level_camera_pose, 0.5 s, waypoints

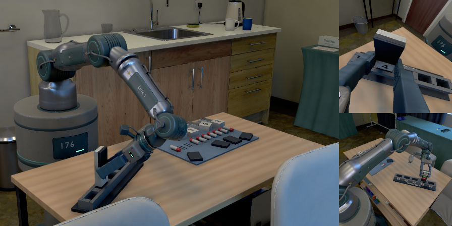R -174 602 1264, -76 61 21, 27 1 96, 46. Base. Camera 697, 1 32 95, 100 -2 0
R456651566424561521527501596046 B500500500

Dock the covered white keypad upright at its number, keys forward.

R456654566424562522527500596044 B501500500
